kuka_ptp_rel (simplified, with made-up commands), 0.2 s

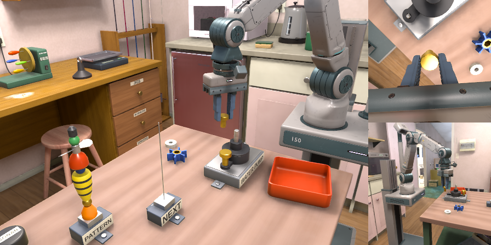R joints 29 19 5 100 -2 60 -78, 499 -209 1074, 1 -1 -100, 81 -59 1, 28. Torso joints 538. Base. Camera 1187 113 1395, -76 -50 -41, -54 84 -3

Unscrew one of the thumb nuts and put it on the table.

PTP_REL {A1 0.54, A2 1.13, A3 -2.18, A4 -0.98, A5 0.63, A6 -0.07, A7 5.69}
GRIP(0.0)
